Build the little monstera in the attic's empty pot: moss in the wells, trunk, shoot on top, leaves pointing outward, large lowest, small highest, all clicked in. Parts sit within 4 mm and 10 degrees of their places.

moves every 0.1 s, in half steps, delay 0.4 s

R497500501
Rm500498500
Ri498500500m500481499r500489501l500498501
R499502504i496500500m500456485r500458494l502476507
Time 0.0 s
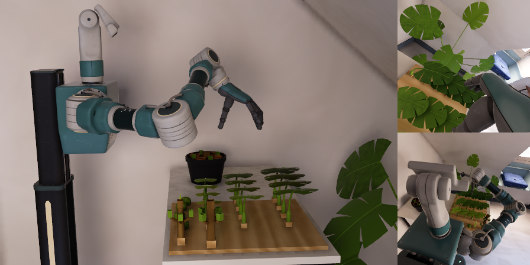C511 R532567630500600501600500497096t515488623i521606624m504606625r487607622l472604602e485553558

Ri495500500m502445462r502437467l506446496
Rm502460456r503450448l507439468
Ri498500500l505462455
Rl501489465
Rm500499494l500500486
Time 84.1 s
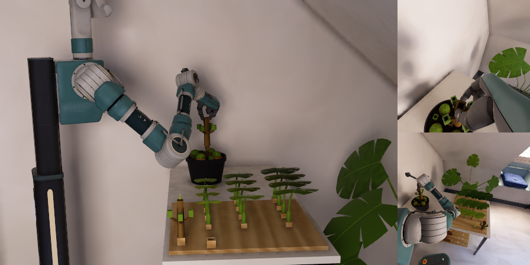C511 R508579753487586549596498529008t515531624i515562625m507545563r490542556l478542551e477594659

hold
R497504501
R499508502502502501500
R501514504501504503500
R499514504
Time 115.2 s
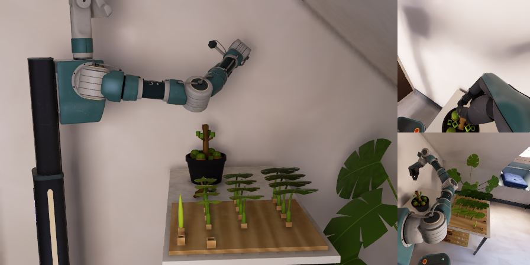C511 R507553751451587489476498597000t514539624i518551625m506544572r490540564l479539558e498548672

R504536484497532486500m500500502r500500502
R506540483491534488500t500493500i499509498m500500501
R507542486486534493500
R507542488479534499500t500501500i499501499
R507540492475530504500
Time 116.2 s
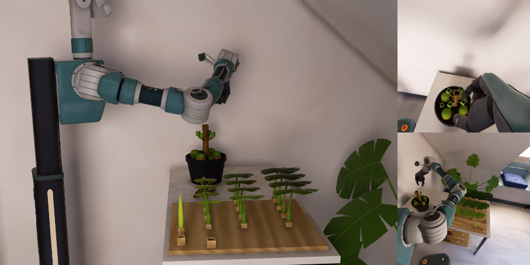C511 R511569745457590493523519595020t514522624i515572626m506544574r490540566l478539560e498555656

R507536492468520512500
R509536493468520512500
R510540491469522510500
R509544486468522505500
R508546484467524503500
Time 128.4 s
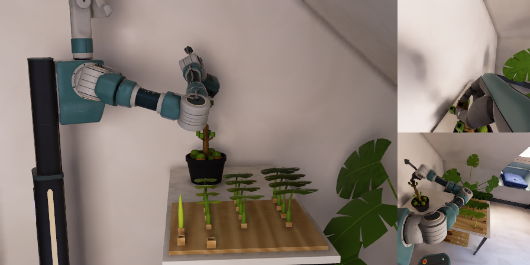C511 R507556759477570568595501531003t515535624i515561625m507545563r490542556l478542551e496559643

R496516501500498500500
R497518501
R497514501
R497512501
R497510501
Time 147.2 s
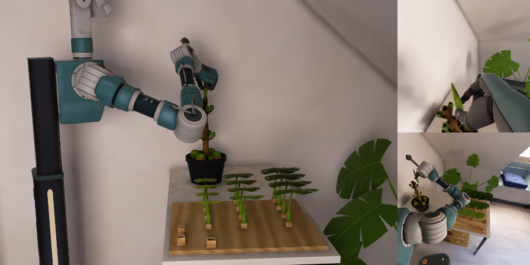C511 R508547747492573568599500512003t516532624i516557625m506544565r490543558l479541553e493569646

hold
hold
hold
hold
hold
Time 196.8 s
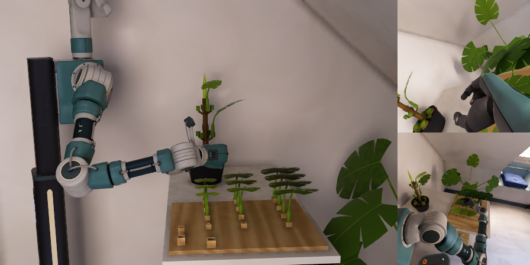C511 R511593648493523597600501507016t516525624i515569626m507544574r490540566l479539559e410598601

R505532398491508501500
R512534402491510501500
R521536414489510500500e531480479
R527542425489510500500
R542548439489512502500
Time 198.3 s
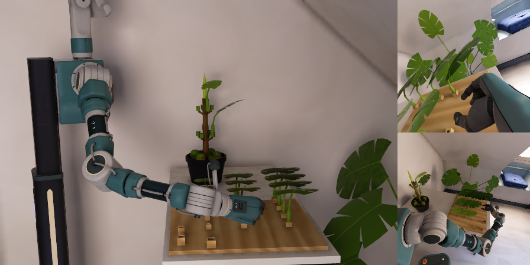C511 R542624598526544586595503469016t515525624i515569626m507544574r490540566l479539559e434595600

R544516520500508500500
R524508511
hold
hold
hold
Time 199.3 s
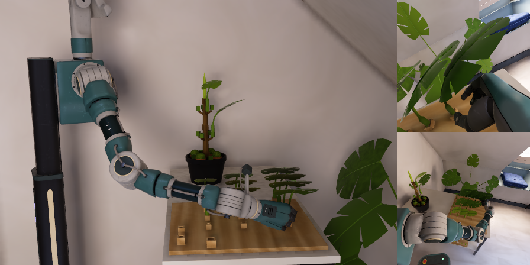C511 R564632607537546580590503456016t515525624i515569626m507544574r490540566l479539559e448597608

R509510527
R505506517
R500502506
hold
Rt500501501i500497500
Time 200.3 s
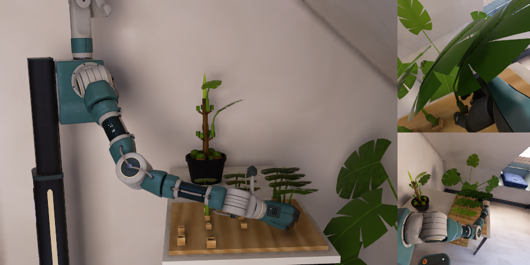C511 R568636617536547581590504457014t516526625i515566626m507544574r490540566l479539559e451598613

Rt500506500i501493500
Ri500499500
Rt500507497i501492497r500500499
Rt501513495i502486494m500500497r500500497l500500498
Rt502517493i504481492
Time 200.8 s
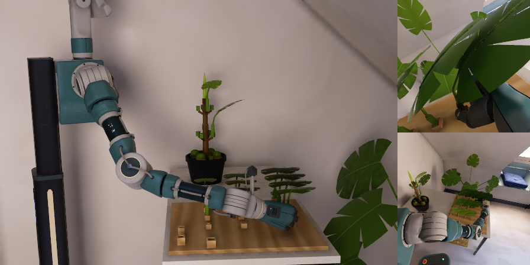C511 R568636617536547581590504457003t515533625i516559626m507544574r490540566l479539559e451598613

R497494501503500499500i503482493m500500497r500500497l501500497
R498486499506500500500t502517494m500500497r500500497
R499484497509500499500m500500497r500500497l501501497
R499490497511500500500m500500497r500500497
R498496499
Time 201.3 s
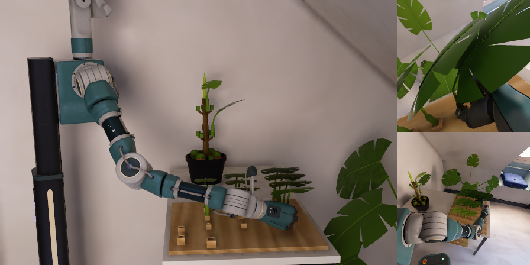C511 R568636617536547581590504457001t515535624i517557626m507544571r490540564l479539558e451598613

Rm500500497r500501497l500500498
hold
hold
R498496499504500501500m500500497r499501498l500501499
R497490497506500500500
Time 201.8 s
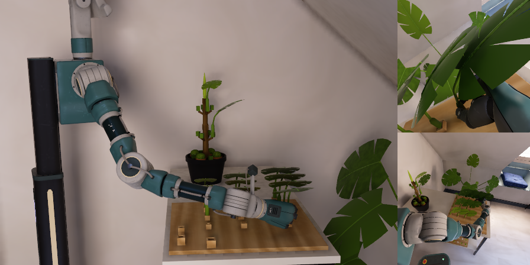C511 R568633617536541584590507457001t515535624i516557625m507544567r490540559l479540554e452598613

R498486489
R497488480m500501499r500502499l500501499
R496490469
R492492463503502499500
R483484453
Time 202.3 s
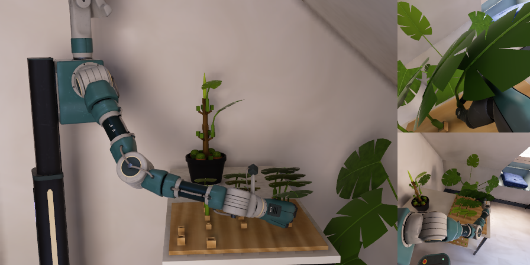C511 R568632616536539585590509458000t515535624i516556625m507544563r490541557l479541552e452598613

R469476446501504496500
R458460446502506494500
R450450452504504495500
R447432466501502496500
R447422481e430484453
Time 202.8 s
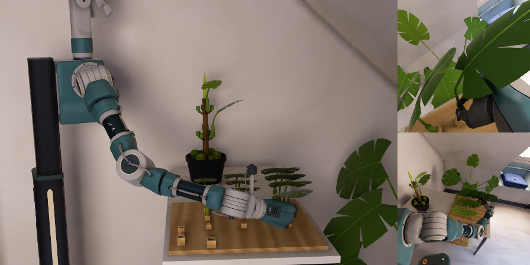C511 R566629606537538585590508457001t515535624i516556625m507545562r490543556l478542551e453595610

R452420502498498499500
R461428520496496501500
R469440533496494501500
R475448540496494501500
R477458547496494501500
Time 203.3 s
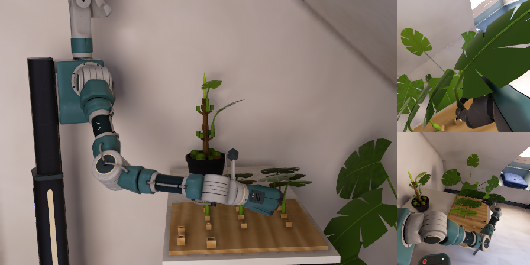C511 R554612597541536584589506454000t515535624i516556625m507545562r490543556l478542551e437594600

R476464555496494501500
R475468569496494501500
R474470584494494500500
R472476599494492500500e478486485
R472482607496492501500
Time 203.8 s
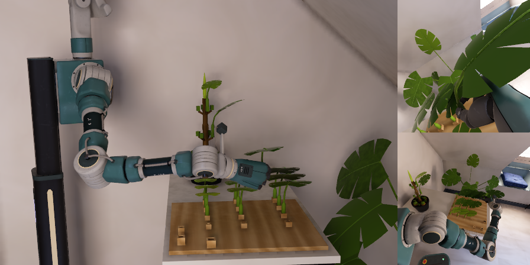C511 R546597608537540584591505458000t515535624i516556625m507545562r490543556l478542551e425589592

R471490609496492501500
R472496611496492501500
R472502611496492501500t503516495
R472506611496492499500
R473508609496492499500
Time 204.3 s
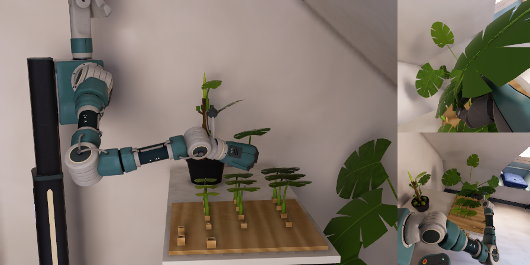C511 R539592630532544584593503463000t515536624i516556625m507545562r490543556l478542551e420586589

R473510609496492501500
R473512609496492501500
R472514611494492498500
R473514609494494498500
R473514609496494501500
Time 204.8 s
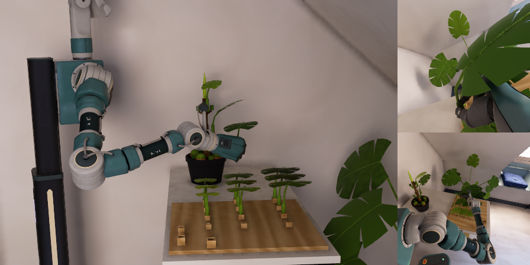C511 R532593658526547584595501469000t516536624i516556625m507545562r490543556l478542551e421590592

R475516610496494501500
R475516610496492499500
R473516609496492499500
R473518609496494499500
R475518610496494499500
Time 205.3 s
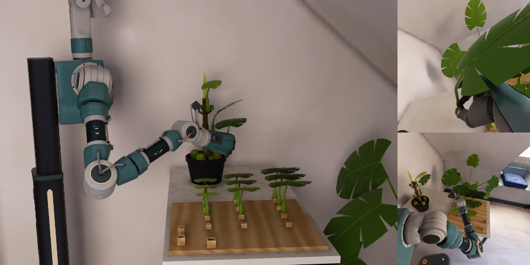C511 R525596686522551584597500475000t516536624i516556625m507545562r490543556l478542551e426603606

R475518610496494501500
R473518607496494501500e508524584
R473518607496494499500e505518580
R474518599496494499500e508512567
R478516588496496499500t501516494e520504544
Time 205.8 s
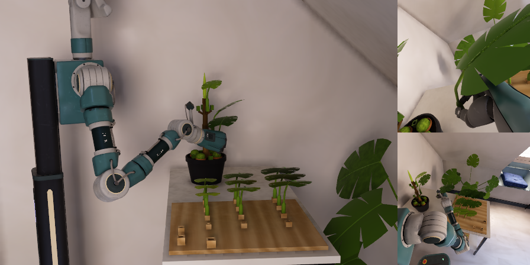C511 R518601715517553583598498481000t516536624i516556625m507545562r490543556l478542551e430614628

R483514568e531496520
R488510551498498499500e531494509
R492506527e518496502
R495504509500498500500
hold
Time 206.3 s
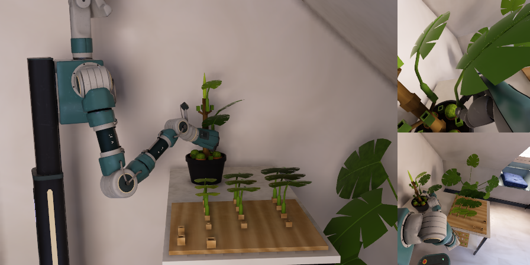C511 R512605740514556582599497485000t516536624i516556625m507545562r490543556l478542551e433618646

R498502499
hold
hold
hold
R500502500
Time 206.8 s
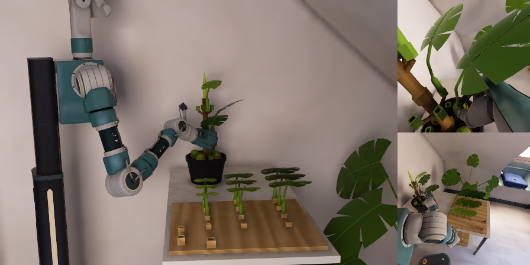C511 R511606745513556582599497486000t516536624i516556625m507545562r490543556l478542551e437617647

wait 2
Rt500516494
hold
R498506499
R498514499497496503500
R498516499497494503500
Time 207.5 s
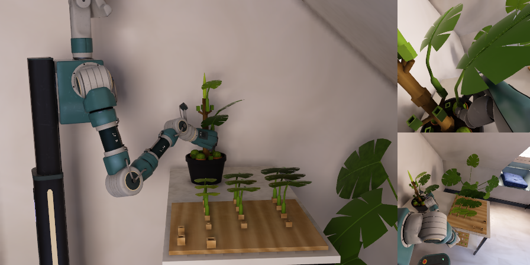C511 R511606745513556582599497486000t516536624i516556625m507545562r490543556l478542551e437617647

R499512502497496501500
R497508501
hold
hold
R497502501501502503500
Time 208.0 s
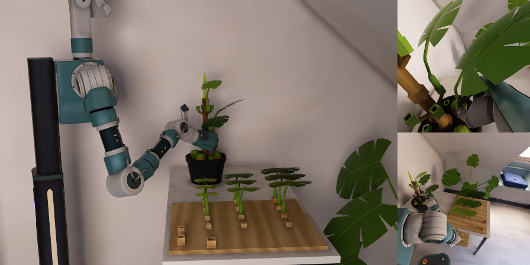C511 R511608745510558581599499489000t515536624i516556625m507545562r490543556l478542551e438616646

R497506501
R497508501501502503500
R499508502
R499508502
R497508501
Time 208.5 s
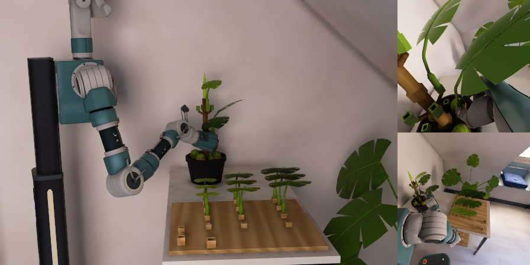C511 R511609745510557581599500488000t515536624i516556625m507545562r490543556l478542551e438616646

hold
hold
hold
R500510500
R499516502
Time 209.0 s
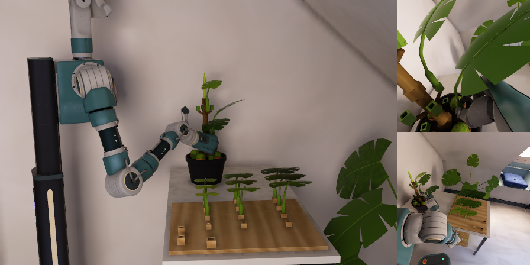C511 R511611745510557581599500488000t515536624i516556625m507545562r490543556l478542551e437617646

R497516501
R497510501
R497510501
hold
R497508501
hold
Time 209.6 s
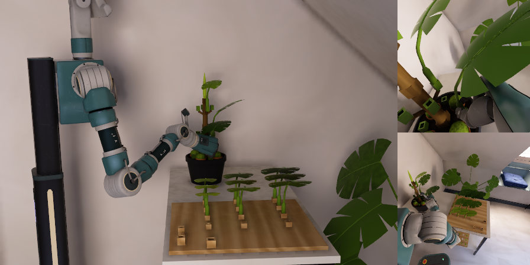C511 R511613745510557581599500488000t515536624i516557625m507545562r490543556l478542551e436617646

hold
R497512501t500521492i504478490
R497518501
R497520501t500522492i504477490
R497522503
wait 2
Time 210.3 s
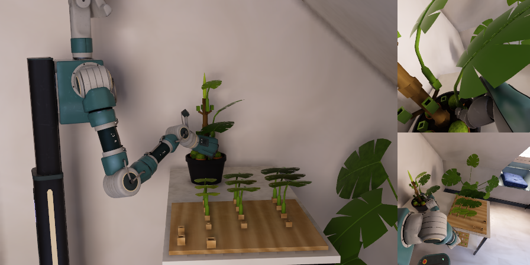C511 R511613745510557582599500488001t516535624i517557626m507545562r490543556l478542551e436617646

R497512503
R497506503
R499500504
R497496503
R497496503
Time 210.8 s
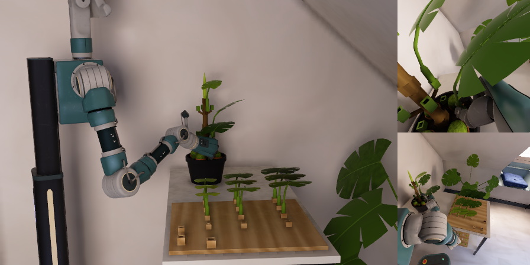C511 R511614745510556582599500488001t517535624i517557626m507545562r490543556l478542551e435617645

Rt500518493i503480491
Rt501520492i504477490
hold
Rt501516494i503482492
R497500501t500506498i501494498
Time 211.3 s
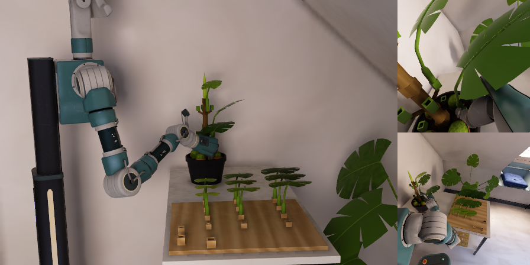C511 R511613745510557581599501488001t514535624i516558626m507545562r490543556l478542551e436617646

Rt500499500i500501500
Rt500499500i500501500
R497500497t500498500i500501500
R492496480t501498500i500501500
R488490464t500495500i499505499m500500502r500499501l500499501
R485484454t500492500i499509499r500499502l500500503e496492454
R483484453498500499500t501499500i500502500m500499505r500498506l500499504e494492451
R472488454493504495500t501496500i500504500m499498508r500499504l501497504e476496461
R457494461486508491500t500492500i500507500m499499505l501498505e460502477
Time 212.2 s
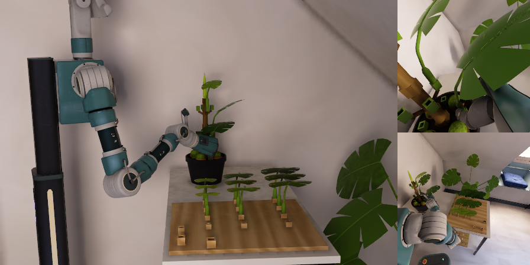C511 R511612744510557581599500488005t514533624i516561626m507545562r490543556l478542551e435617645

R444504479475506487500t500486500i500513500r500498503
R440512501468504484500t500485500i500514500m500500502r500498503
R443514517465500485500m500500502r500499503l500500502
R448512526465498485500m500500504
R457508529465496485500r500501501
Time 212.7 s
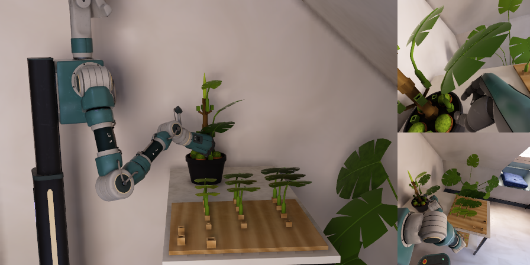C511 R504609730515562577599495484019t515523624i515571625m506544570r490541561l479539557e428616635

R464502534466494483500r500501501
R472500537466492483500r500501501e533502538
R477500539466490483500e559496530
R482500538466488481500e557494531
R484502539469488480500e538494535
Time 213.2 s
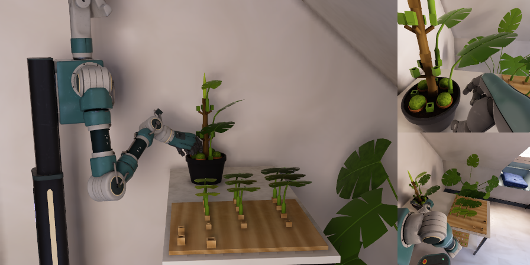C511 R491612734525580555597477490038t515511624i515583625m506544574r490540565l478539560e424619644

R487504540471486481500
R492506540472486479500
R496510535473488480500
R497512531478488484500
R499510525483490487500
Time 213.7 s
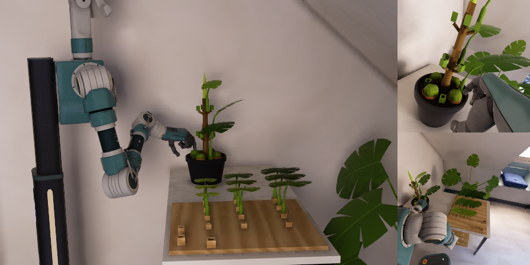C511 R486612742534587534592462506038t515510624i515583625m506544574r490540566l478539560e434618651

R499508519487492489500
R498506510
hold
hold
R503514503
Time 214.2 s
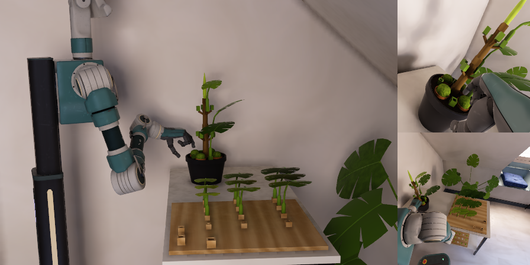C511 R486613750546587519583451525038t515510624i515583625m506544574r490540566l478539560e439617658

R510526508
R514534509498500499500
R514534507e510498497
R512532507
R511526506
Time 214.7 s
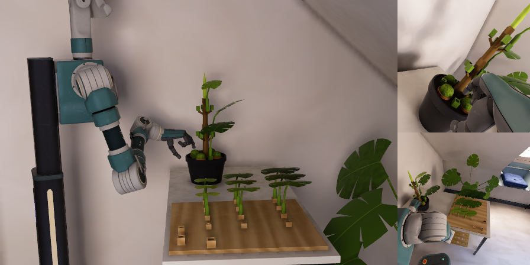C511 R487615752548586518582449528038t515510624i515583625m506544574r490540566l478539560e440617658

R504514506
hold
hold
R498502499t500503500i500497500
Rt500505500i500495500
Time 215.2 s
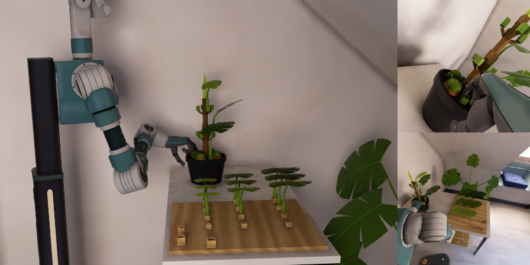C511 R490623754548586517581449528038t515510624i515583625m506544574r490540566l478539560e441616658

Rt500505500i500495500
Rt500504500i500495500
Rt500504500i500495500
Ri500501500
Rt500504500i500501500
Rt500504500
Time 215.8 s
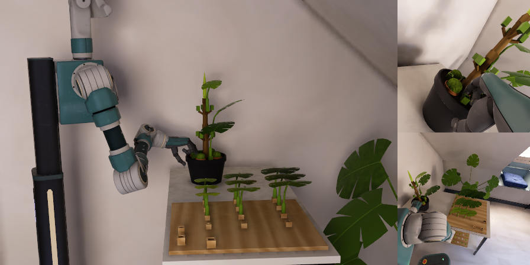C511 R490623754548586517581449528031t515515624i515578625m506544574r490540566l478539560e441616658

Rt500504500
Rt501509499i501490499m500500499
Rt503531491i504467491m500500497r500500498l501500498
Rt505549477i507450477r500500497
R496498501t507554470i508447471m500500497l501500497
R481488495t507555468i509448470m500500497r500500497l501500497
R464478487501498498500t506553469i508448471m500500497r500500497
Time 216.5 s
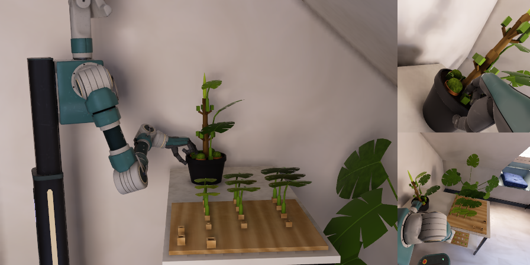C511 R490623754548586517581449528025t515521624i515577625m506544574r490540566l478539560e441616658

R451474476501492498500m500500497r500500497l500500498
R443474464503482499500t507549470i509442471m500500497r500500497l500500498
R458474457505472498500e514486420
R484476458504466495500m500500497r500501497l500501498e536474407
R504476459504464495500e550462405
